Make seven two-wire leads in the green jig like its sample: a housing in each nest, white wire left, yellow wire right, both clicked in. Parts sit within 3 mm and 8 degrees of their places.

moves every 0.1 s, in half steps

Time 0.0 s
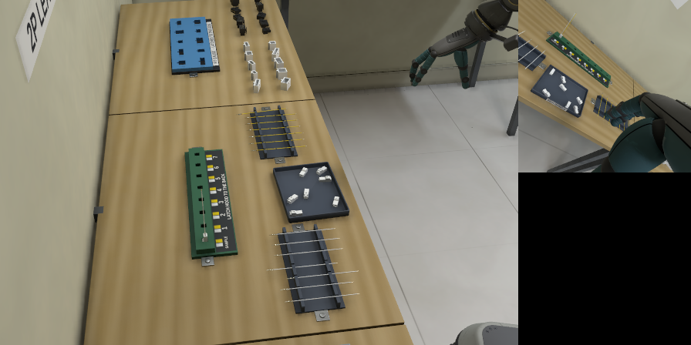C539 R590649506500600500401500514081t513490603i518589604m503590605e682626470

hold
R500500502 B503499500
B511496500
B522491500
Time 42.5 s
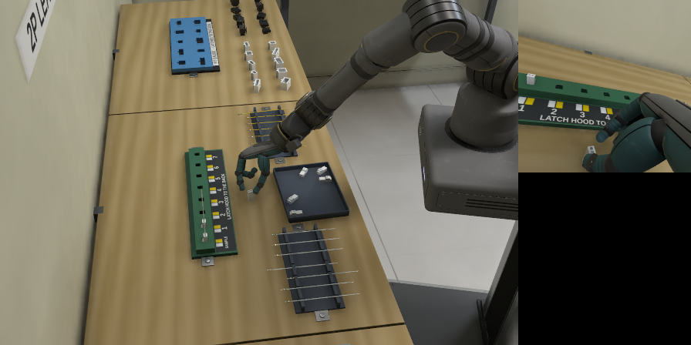C539 R495704488485590460406500535009t513524604i513555606m506537562e572603476

R503498492538584475500
R501498490536584473500
R497496492532582470500
R497498492527576468500
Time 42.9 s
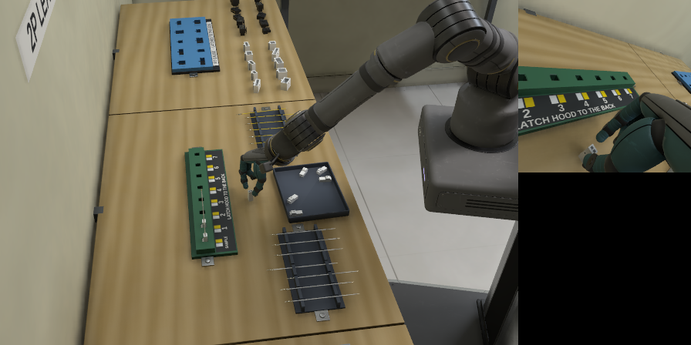C539 R496704488487599488434500575009t513524604i513555606m506537562e577603469

R498498494518562471500t500501500
R500500496512544477500
R502500498507524487500
hold
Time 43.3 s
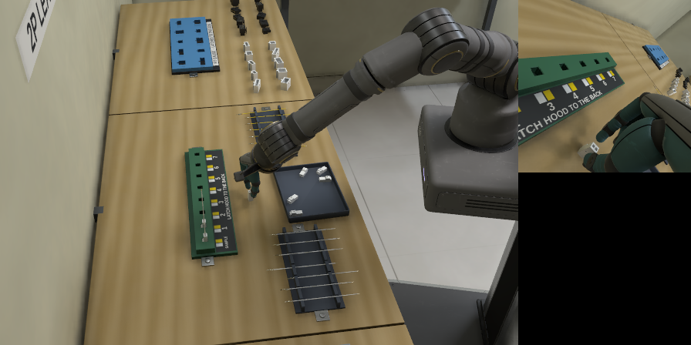C539 R496704487500600500460500592009t513525604i513555606m506537562e572609470

R500498502
hold
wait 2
R500502502500504500500
R498504502500506500500t500502500i500497499
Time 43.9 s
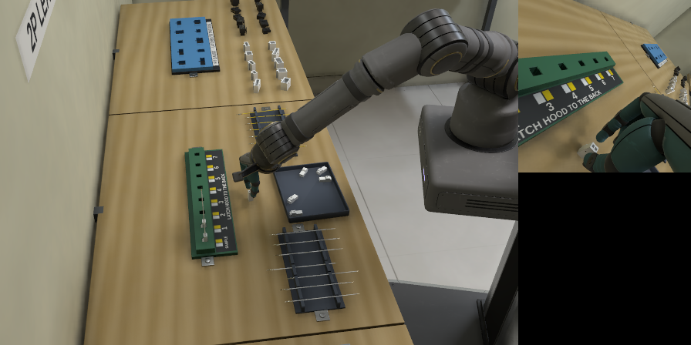C539 R496704487500600500462500592008t513525604i513554606m506537562e572610470

R498506502500510500500i501495499
R498504502500508502500t500503499i501495499m500500498
R500504502500506502500t500501500i500499500m499500500
Rt500503499i500498499m500500499
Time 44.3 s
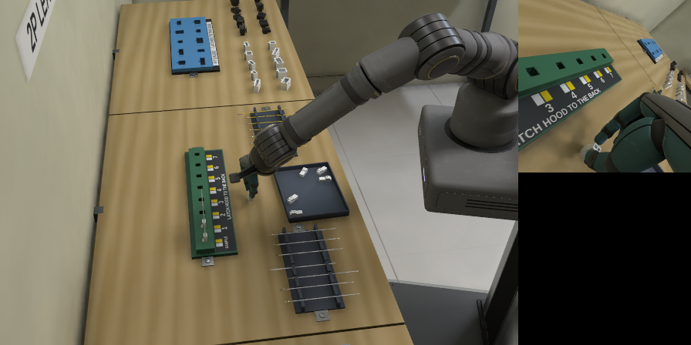C539 R496705487500600500466500594004t513527604i513550605m505537561e571611469

R500500502t500500501i500502501m500500501
Rt500501500i500499500
Rt500499501i500501501
Rt500504500i500496500
hold
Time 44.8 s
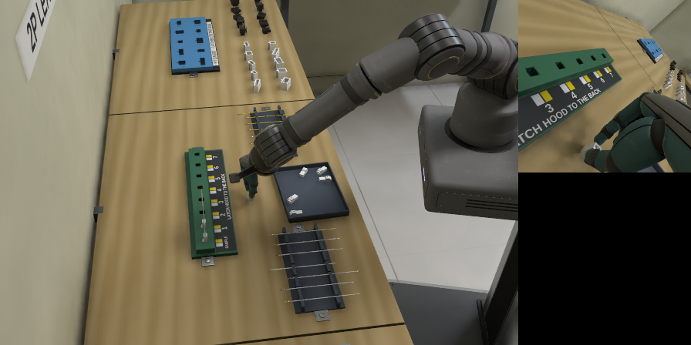C539 R496705487500600500466500594003t513528604i513550605m505537562e571611469

Rt500505500i501495500
Rt500502500
Rt500503499i501496499m500500499
Rm500500498
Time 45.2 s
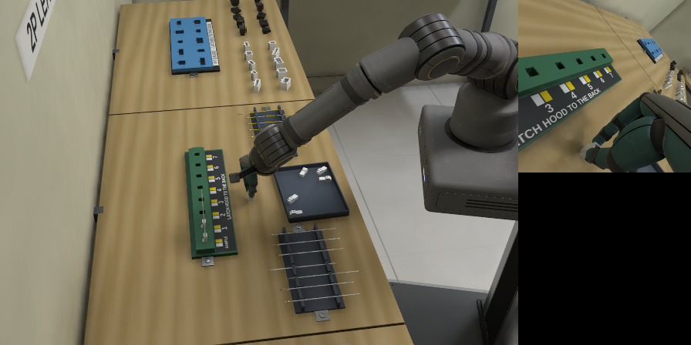C539 R496705487500600500466500594000t513530605i514547606m505537562e571611469

Rt500506498i500495498m500500497
hold
Rm500500498
hold
hold
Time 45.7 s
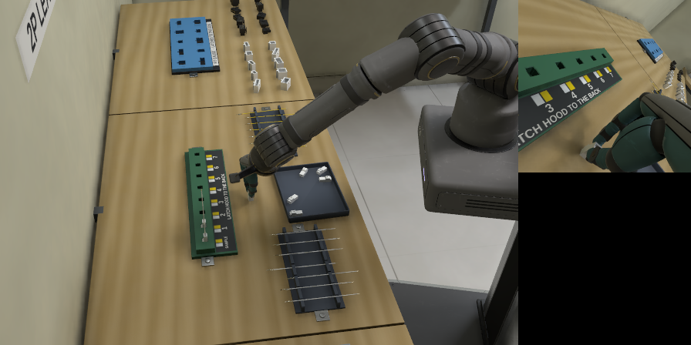C539 R496705487500600500466500594000t513531604i513547605m505537559e571611469

R500486502t501507498i501494498m500500498
R500472502t501508498i501493498
R496452500500494500500m500500498
R492442495500486500500m500500498
